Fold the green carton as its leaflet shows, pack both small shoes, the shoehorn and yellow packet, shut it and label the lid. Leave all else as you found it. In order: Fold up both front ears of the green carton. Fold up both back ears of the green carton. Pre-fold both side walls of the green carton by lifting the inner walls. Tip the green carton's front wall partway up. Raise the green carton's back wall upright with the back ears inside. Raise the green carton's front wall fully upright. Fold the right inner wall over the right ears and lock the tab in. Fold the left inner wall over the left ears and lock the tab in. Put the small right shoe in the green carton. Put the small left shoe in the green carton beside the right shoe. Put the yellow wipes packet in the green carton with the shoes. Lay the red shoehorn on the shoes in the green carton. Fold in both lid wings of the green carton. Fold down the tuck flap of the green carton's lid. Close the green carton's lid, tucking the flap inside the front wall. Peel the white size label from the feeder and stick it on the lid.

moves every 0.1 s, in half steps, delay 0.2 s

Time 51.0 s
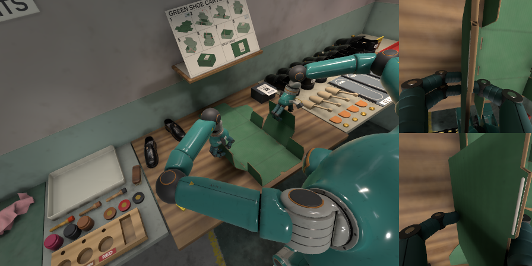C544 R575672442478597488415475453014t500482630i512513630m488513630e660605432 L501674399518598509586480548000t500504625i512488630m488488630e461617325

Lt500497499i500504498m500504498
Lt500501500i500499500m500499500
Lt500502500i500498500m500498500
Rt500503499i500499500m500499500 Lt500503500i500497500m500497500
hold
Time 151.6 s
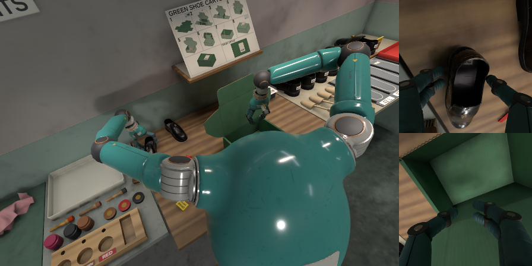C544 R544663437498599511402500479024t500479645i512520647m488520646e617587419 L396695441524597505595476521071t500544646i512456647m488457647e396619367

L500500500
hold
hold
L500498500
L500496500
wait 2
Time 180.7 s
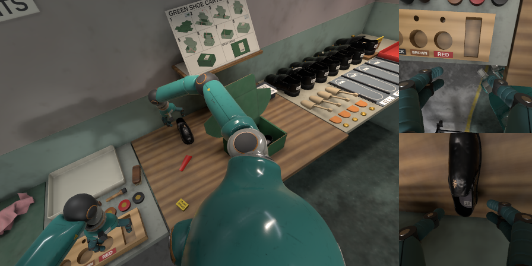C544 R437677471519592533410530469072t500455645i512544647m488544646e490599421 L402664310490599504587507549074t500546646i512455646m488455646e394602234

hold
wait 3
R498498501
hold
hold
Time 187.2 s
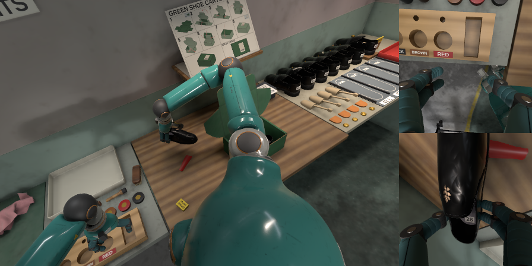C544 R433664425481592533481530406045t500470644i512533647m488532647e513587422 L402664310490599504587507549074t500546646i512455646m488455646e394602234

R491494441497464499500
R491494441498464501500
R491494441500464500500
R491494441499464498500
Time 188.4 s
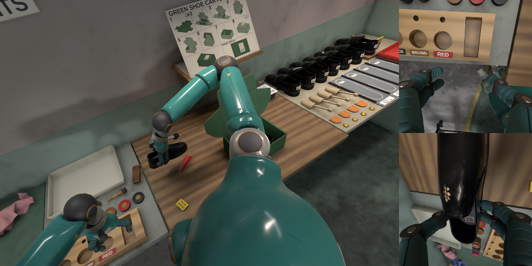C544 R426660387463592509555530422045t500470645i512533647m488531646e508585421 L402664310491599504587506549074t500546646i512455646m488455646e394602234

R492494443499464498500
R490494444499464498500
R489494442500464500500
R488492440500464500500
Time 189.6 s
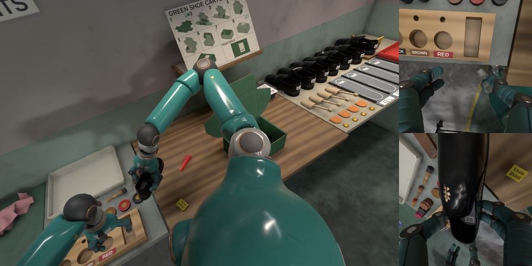C544 R420657354466592483592530475045t500470645i512533647m488531646e490583417 L402664310490599504587507549074t500546646i512455646m488455646e394602234

hold
B497499494
B493498483
B488497470
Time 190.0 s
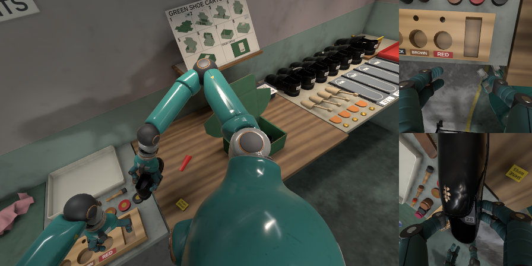C544 R421657355466592483592530475045t500470645i512533647m488531646e491583417 L402664310491599504587506549074t500546646i512455646m488455646e394602234

B482496458
B477495447
B474495438
R502498499 B471494431
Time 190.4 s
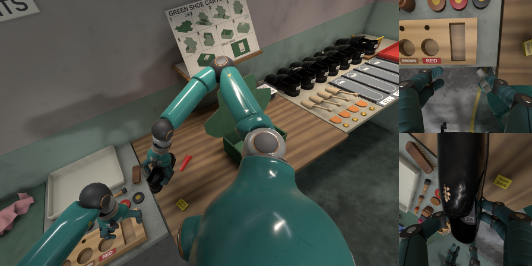C544 R437657363464592487589529464045t500470645i512533647m488531646e514583416 L413664321491599505592506538074t500546646i512455646m488455646e396602247

B469494427
B468494424
B467494422
B468494424
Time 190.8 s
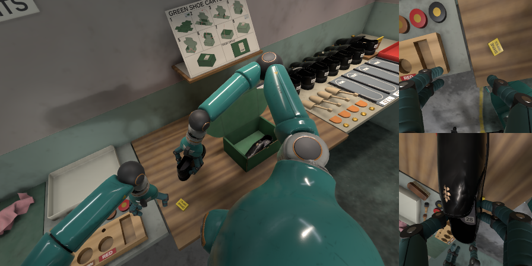C544 R469657374462592495579530446045t500470645i512533647m488531646e555583409 L436664338492599507598506517074t500546646i512455646m488455646e404602269

B469494427
Rt500521494i500478494 B472494432
B475495440
B479496449
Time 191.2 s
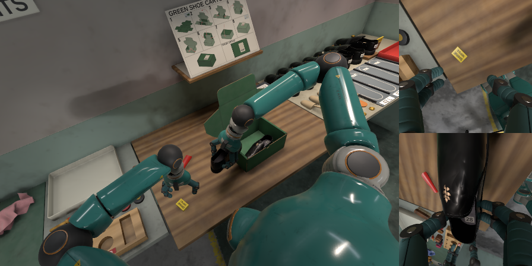C544 R502657376462592504565530430045t500470645i512533647m488531646e594583392 L463664349494599508600507495074t500546646i512455646m488455646e416602289

B483496459
B488497471
B493498483
hold
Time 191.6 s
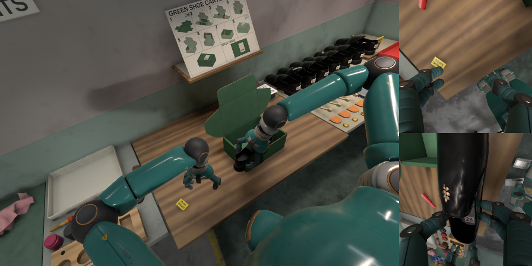C544 R522657375463592509555530422045t500470645i512533647m488531646e615583379 L479664352495599509598507483074t500546646i512455646m488455646e425602299

hold
hold
hold
hold
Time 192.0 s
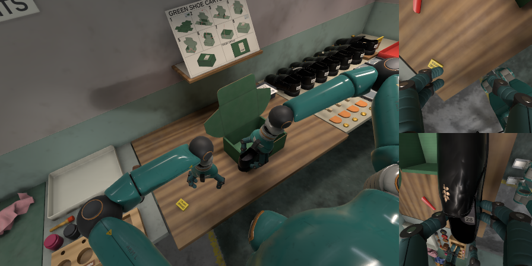C544 R523657375463592509555530422045t500470645i512533647m488531646e616583378 L480664353495599509598506482074t500546646i512455646m488455646e425602300

hold
hold
R504500531
R511500563
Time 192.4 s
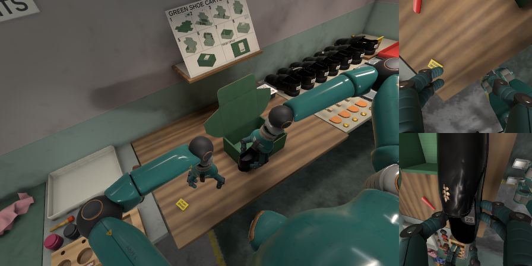C544 R523657375463592509555530422045t500470645i512533647m488531646e616583378 L480664353495599509598507482074t500546646i512455646m488455646e425602300

R517500584
R518498592
R517498595
R515498595
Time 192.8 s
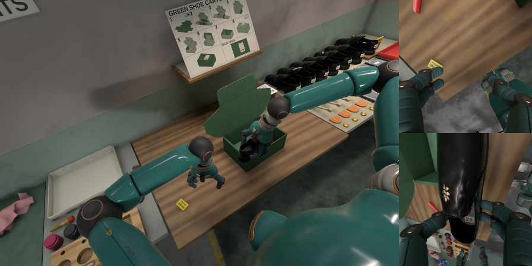C544 R526657391463592509555529422045t500469645i512533647m488531646e620585377 L480664353495599509598507482074t500546646i512455646m488455646e425602300

R515500595e493508505
R516500593e488508507
R513498579e486508508
R511500563
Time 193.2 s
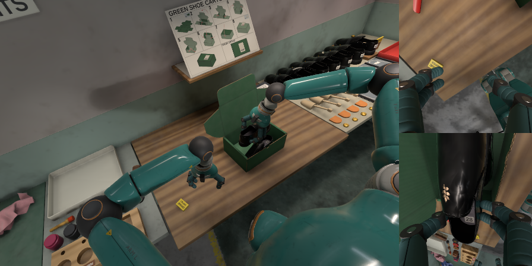C544 R529657412463592509555529422045t500469645i512533647m488531646e619588378 L480664353495599509598507482074t500546646i512455646m488455646e425602300

R506496534
R502498510
hold
hold
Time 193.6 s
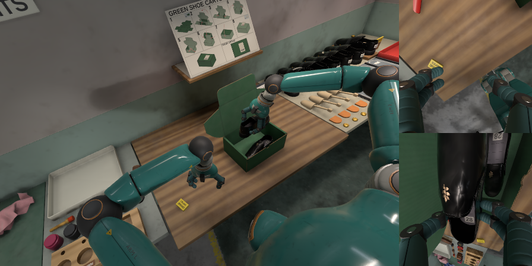C544 R531657420463592509555530422045t500469645i512533647m488531646e617589379 L480664353495599509598507482074t500546646i512455646m488455646e425602300

R500500500
hold
R497514503
R490542508
R486566514
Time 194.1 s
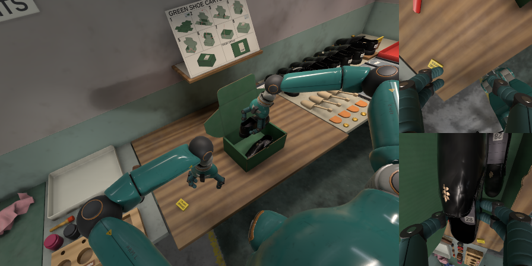C544 R530658421463592509554530422045t500469645i512533647m488531646e617590380 L480664353495599509598507482074t500546646i512455646m488455646e425602300

R484572519
R488572518e471532514
R490572513e475530512
R494574507e479534511
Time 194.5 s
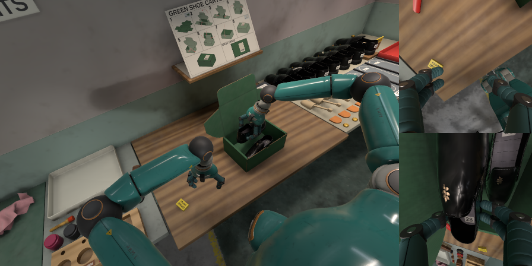C544 R527673424463592509555529422045t500469645i512533647m488531646e611597383 L480664353495599509598507482074t500546646i512455646m488455646e425602300

R499578503e484538509
R499562503e489530505
R501552497e489526505
R507542497e494520502
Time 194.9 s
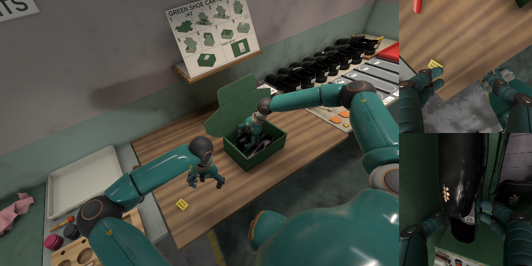C544 R526687426462592509554530422045t500469645i512532647m488530646e607604385 L480664353495599509598507482074t500546646i512455646m488455646e425602300

R504518498e498508501
hold
R504506498
hold
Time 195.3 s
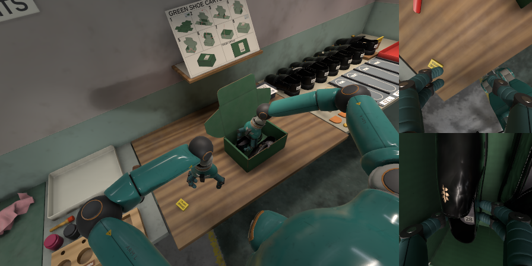C544 R526692425463592509555530422045t500469645i512532647m488530646e606607385 L480664353495599509598506482074t500546646i512455646m488455646e425602300

R504504498t500512497i500490497m500491498
Rt500499500i500500499m500501501
Rt500498500i500502500m500503501
Rt500498500i500503500m500504501
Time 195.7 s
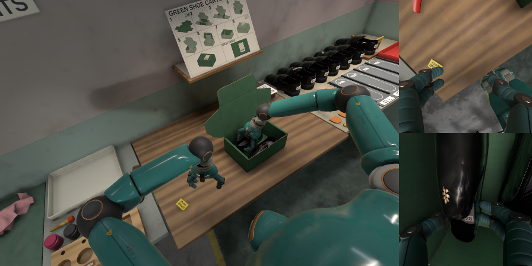C544 R526693425463592509555530422045t500468645i512532647m488529645e606607385 L480664353495599509598506482074t500546646i512455646m488455646e425602300

Rt500498500i500504500m500505500
hold
Ri500504500m500502500
Ri500504500
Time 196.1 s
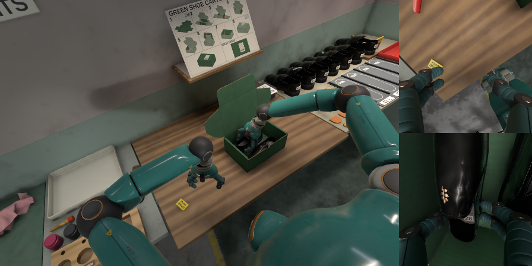C544 R526693425463593509555530422052t500464646i512534647m488534646e606607385 L480664353495599509598506482074t500546646i512455646m488455646e425602300

Rt500499499i500505500
hold
Rt500500499i500505499
Ri500505499
Ri500506499
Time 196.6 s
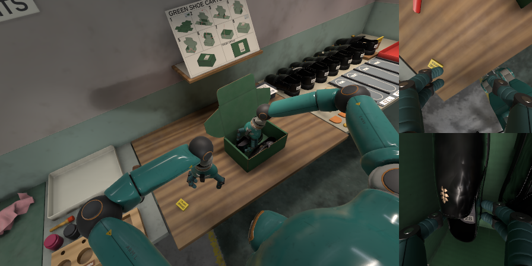C544 R526693425463593509555530422054t500463645i512535647m488535646e606607385 L480664353495599509598507482074t500546646i512455646m488455646e425602300

Rt500494499i500512499m500506500 L494506500500492500500t500492500i500509500m500509500
R503500497t500493500i500513500 L478516500499480498500t500497500i500503500m500503500
R505498496t500492500i500513500 L466524501498470496500t500489499i500509500m500509500
Rt500493500i500512499 L461528501498466496500t500495500m500505500
R503498497t500495500i500510499 L463528500497464497500t500495500
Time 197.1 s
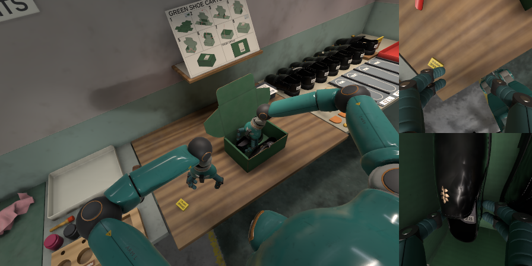C544 R527693425463593509555530422062t500460645i512539646m488539646e607607385 L477666353495600508599506491065t500542646i512459646m488460646e423604298

R502498495500500500500i500510499 L463528500497464497500i500501500m500501500
R502496495 L462528503499464498500t500489498i500508499m500508499
L461530501499466498500t500498500i500502500m500503500
R501490497501500502500 L463528500498466496500t500493499i500506500m500506500
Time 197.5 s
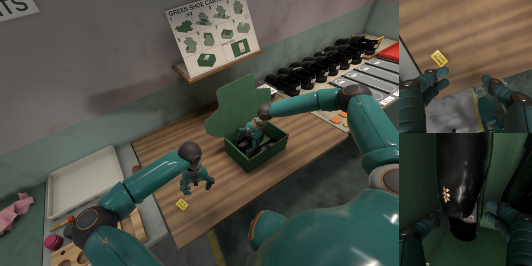C544 R527692424463593509555530422066t500458645i512542646m488540646e607606385 L469672353496600505598503518055t500536645i512464646m488464646e421607294

R503476497 L463528500498464496500t500504501i500499501m500499501
R503460497t500496501i500507500 L464528502497464497500
R505450496 L461528501497466497500
R511438495i500499501 L461528501498466496500
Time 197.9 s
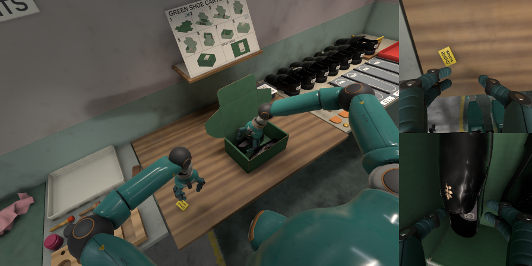C544 R527689424463592509555530422069t500457645i512546646m488540646e609604384 L460678353497600503590501543046t500531645i512468646m488468647e418611291

R524424495t500501500i500493500e531458485 L461528501499466498500
R529424492t500503499i500492500e534454482 L464528502499466498500
R527432493t500504500e532464483 L468526500499468498500
R519456494t500503500 L477520501497478499500
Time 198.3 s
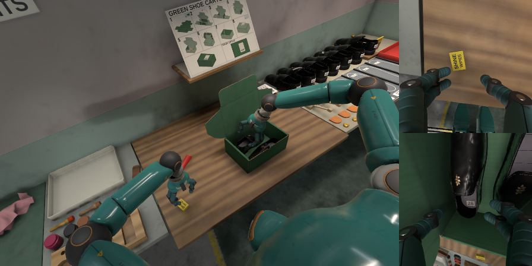C544 R531674423462592510555531422071t500454646i512546647m488540646e616595381 L452684353499600501577500564050t500534645i512467647m488467647e417614288

R508476499 L489508500499490498500
L498502501500498500500
L500500500
hold
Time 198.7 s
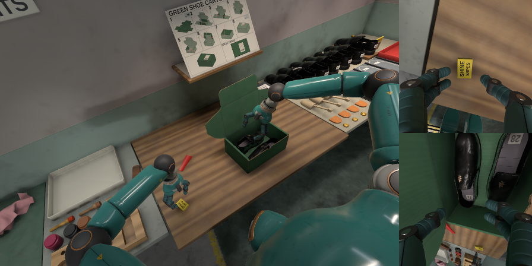C544 R534666422463592510555530422066t500458646i512542646m488540646e619593380 L448688353500600500567500574050t500534645i512467647m488467647e416615287

hold
hold
R500502500
R499502498
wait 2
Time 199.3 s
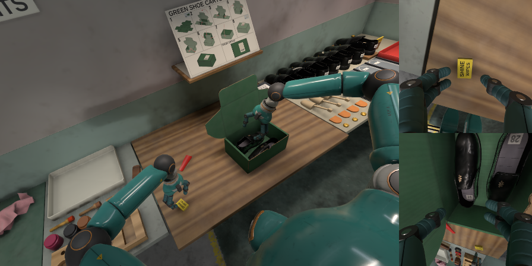C544 R534666422463592509555530422066t500458646i512542646m488540646e619593380 L448688353500600500567500574050t500534645i512467647m488467647e416615287

hold
L501522497
L502544495
L502552495
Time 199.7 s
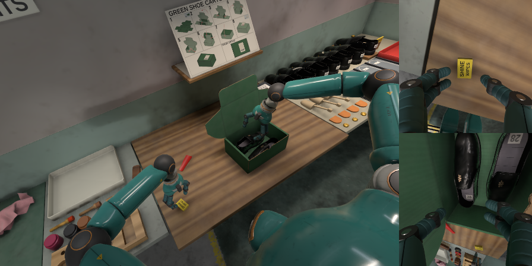C544 R534666421463592509555530422066t500458646i512542646m488540646e619593380 L448689353500600500567500574050t500534645i512467647m488467647e416616287

L501546497
L500538500
L500530500
L500518500
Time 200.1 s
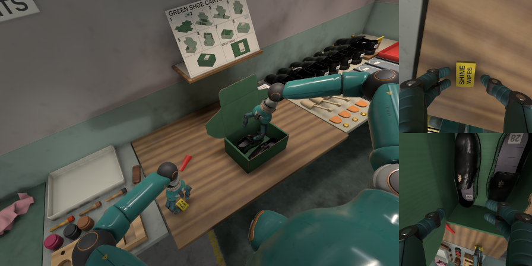C544 R534666421463592509555530422066t500458646i512542646m488540646e619593380 L448699352500600500567500574050t500534645i512467647m488467647e417621287

hold
hold
Lm500499500
L500508500t500496500i500504500m500504500
